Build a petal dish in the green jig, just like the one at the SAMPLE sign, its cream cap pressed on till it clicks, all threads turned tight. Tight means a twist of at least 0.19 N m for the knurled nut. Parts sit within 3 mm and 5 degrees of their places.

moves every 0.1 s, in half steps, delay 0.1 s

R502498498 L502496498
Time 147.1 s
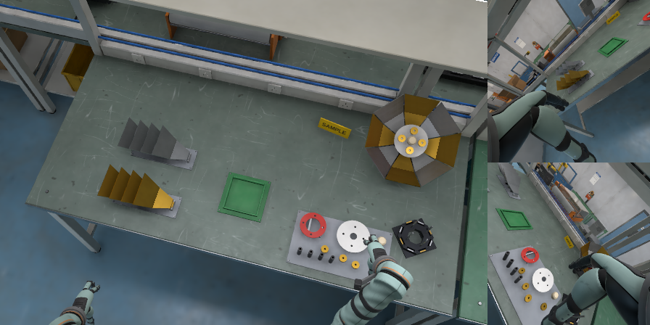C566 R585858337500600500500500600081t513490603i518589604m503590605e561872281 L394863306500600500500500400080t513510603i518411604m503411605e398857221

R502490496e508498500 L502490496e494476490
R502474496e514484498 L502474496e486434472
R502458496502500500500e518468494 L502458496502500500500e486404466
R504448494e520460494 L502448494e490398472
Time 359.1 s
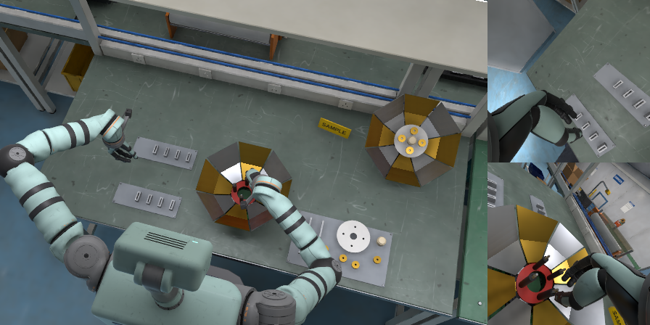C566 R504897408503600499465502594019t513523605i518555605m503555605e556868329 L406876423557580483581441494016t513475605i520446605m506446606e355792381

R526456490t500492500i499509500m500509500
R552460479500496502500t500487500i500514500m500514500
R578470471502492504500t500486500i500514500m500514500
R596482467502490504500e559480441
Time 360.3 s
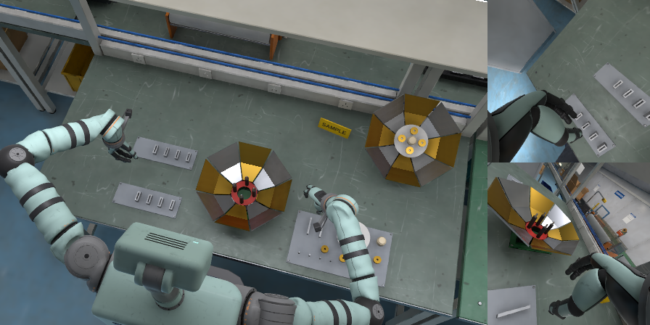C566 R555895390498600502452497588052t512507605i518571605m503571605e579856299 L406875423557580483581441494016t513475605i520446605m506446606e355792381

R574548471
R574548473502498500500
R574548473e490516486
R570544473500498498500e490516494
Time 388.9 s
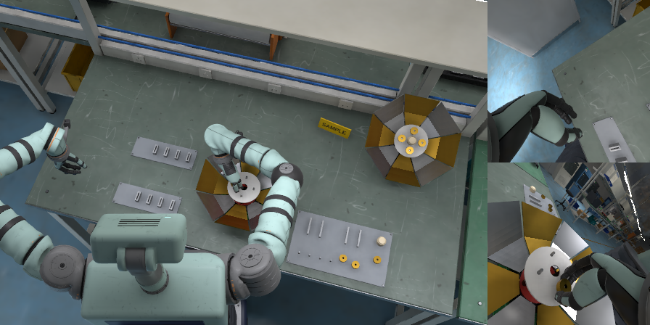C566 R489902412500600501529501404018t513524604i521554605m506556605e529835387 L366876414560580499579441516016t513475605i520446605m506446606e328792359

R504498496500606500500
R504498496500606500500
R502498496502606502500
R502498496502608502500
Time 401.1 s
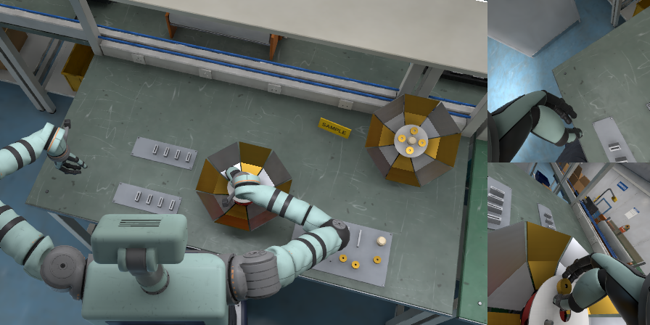C566 R488903412502600500450501587029t513519605i520560605m506560605e561854352 L367875414560580499579441516016t513475605i520446605m506446606e328792359

R504494500498392504500
R502494504498394502500
R500492504500394502500e471494542
R498492500500392504500
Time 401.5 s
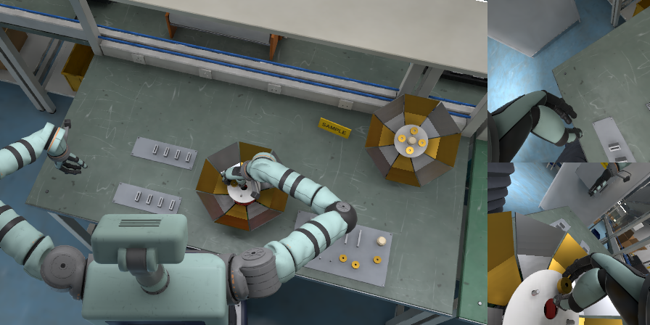C566 R489903412502600501403502523029t513519605i520560605m506560605e564840360 L367876414559580499579441516016t513475605i520446605m506446606e328792359

R498494498498392504500
R498496498498392500500
R498496498500392500500
R498494498500392500500
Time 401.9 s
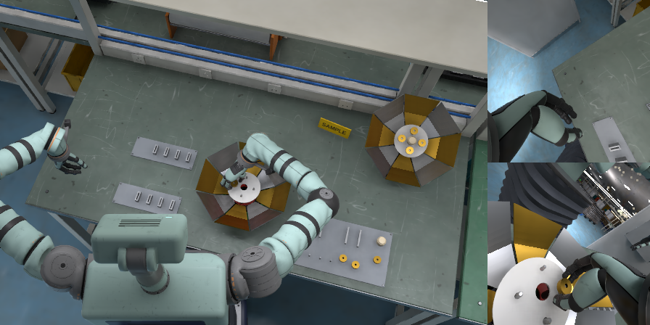C566 R489902412500600501417500444029t513519605i520560605m506560605e553842371 L367875414559580499579441516016t513475605i520446605m506446606e328792359

R498494498500392498500
R500496498500390498500
R500496498500390498500
R500496498500392498500e438480533
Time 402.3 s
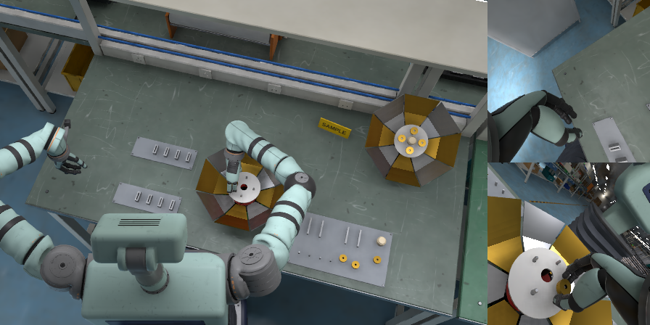C566 R489902412499600500486500401029t513519605i520560605m506560605e537840382 L366876414560580499579441516016t513475605i520446605m506446606e328792359

R500496498500392498500
R500496498502392498500
R500498498502392498500e476484512
R500496498502392498500t500505500i500496500m500495500e486476512
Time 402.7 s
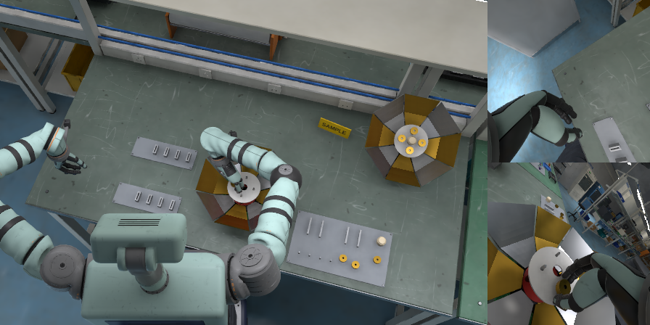C566 R488902412499600500564501423029t513519605i520560605m506560605e528837387 L366876414560580499579441516016t513475605i520446605m506446606e328792359

R502496498500392498500e500486504
R502498498500404498500t500505500m500495500
R502498498500432500500t500500499i500496500m500495500e514502496
R502498498500458500500i500496500m499500500
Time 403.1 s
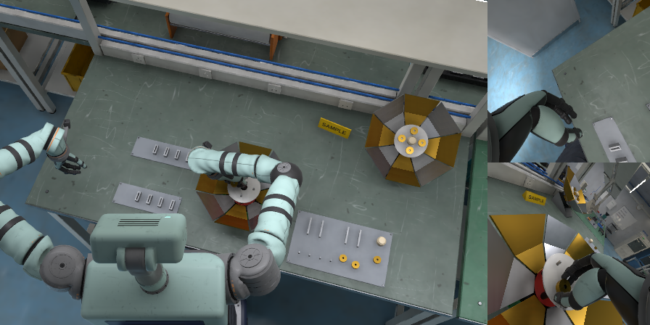C566 R488902412500600500599500488021t513522605i520556605m506556605e528835388 L366876414560580499579441516016t513475605i520446605m506446606e328792359

Rm500501500
Rt500504499i500501500m500499499
R500498498500500500500t500509499i499499500m500496499
Rt500507499i499500499m500497499
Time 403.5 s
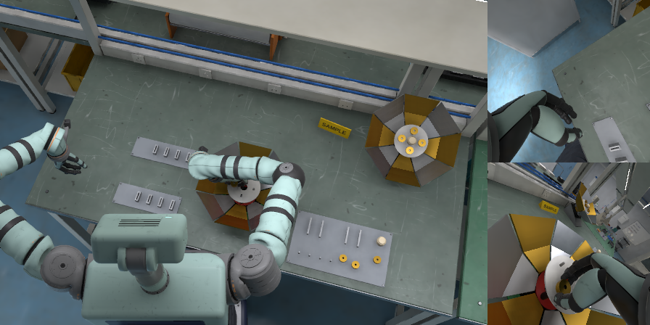C566 R489902412500600500600500501021t513521604i520555605m505555605e529834387 L366876414560580499579441516016t513475605i520446605m506446606e328792359

Rt501506499i499498499m500497499
Rt501506499m500496499
Rt501507499e502508496
Re506528488
Re506538484
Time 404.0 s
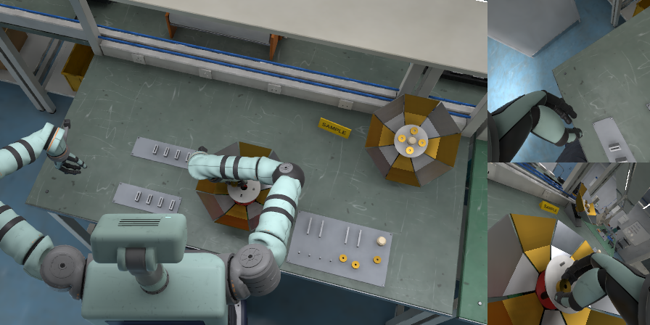C566 R488902412500600500600500501019t513523604i520555605m505555605e529835387 L366876414560580499579441516016t513475605i520446605m506446606e328792359

R504498498500504500500e504536486
R504498498500522500500i500497499e494518494
R502498498502544500500t501508498m500496498
R502498498502572500500t501510497m500496498
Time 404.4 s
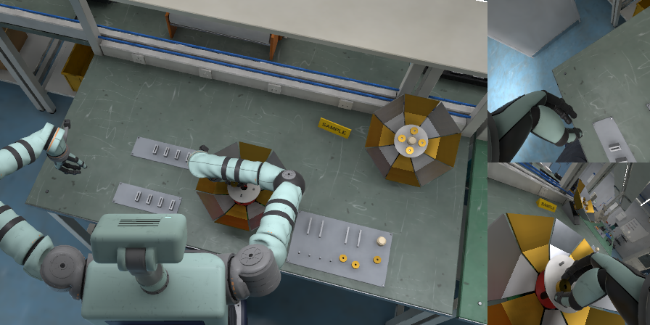C566 R489902412500600500600500494019t513523605i520555605m505554605e530841385 L366876414560580499579441516016t513475605i520446605m506446606e328792359

R502498496500596500500m500495498
R502496498500604500500e488484510
R502496498500606502500i499497499
R502496498500606502500
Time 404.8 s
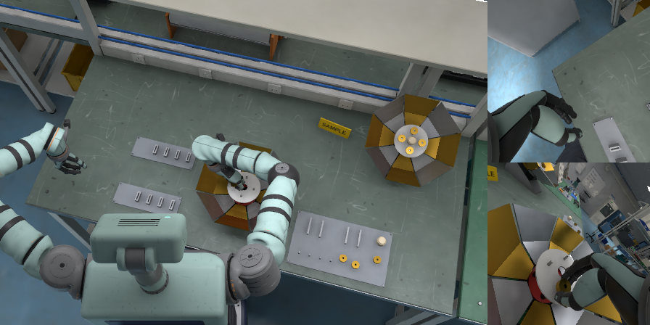C566 R488902412501600500574500433019t513523604i520555605m506554605e526836388 L366876414560580499579441516016t513475605i520446605m506446606e328792359

R504496496500606502500i499496499
R502498496500606502500
R502498498500606500500
R502496498500606500500
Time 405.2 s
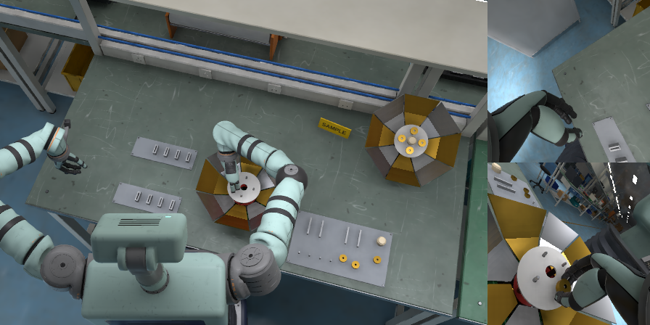C566 R488902412500600500500500400019t513523604i520555604m506554605e533836386 L367876414560580499579441516016t513475605i520446605m506446606e328792359

R502498498502606502500
R502498498502606502500
R502496498502606502500
R502498498502606502500
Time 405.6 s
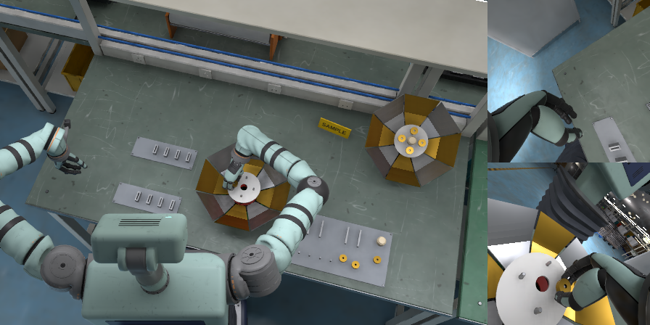C566 R488902412501600500426501432019t513523604i520555605m506554605e548838377 L367875414560580499579441516016t513475605i520446605m506446606e328792359

R502498498502608502500
R502498498502608502500
R502498498502606500500
R500498496502598500500
